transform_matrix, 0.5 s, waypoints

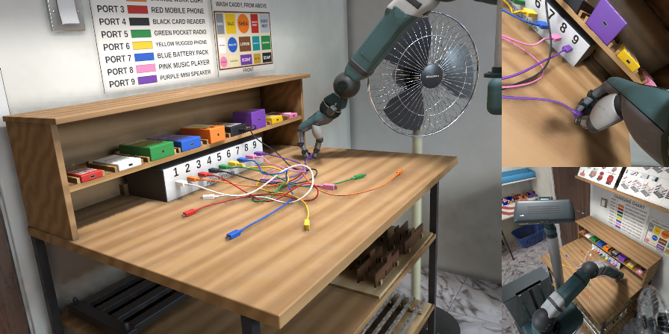R -12 699 798, -3 1 -100, -4 100 1, 6, tips 15 35 124, 24 54 125, 6 56 125. Base. Camera -1165 11 1117, 75 61 -25, 61 -79 -8
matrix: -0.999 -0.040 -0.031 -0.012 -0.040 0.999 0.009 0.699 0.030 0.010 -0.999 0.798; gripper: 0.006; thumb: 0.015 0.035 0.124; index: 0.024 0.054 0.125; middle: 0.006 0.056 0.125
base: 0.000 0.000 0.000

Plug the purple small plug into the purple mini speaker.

matrix: -0.921 -0.334 0.199 0.003 -0.358 0.929 -0.097 0.635 -0.152 -0.160 -0.975 0.825; gripper: 0.000; thumb: 0.016 0.045 0.121; index: 0.023 0.049 0.123; middle: 0.006 0.051 0.123
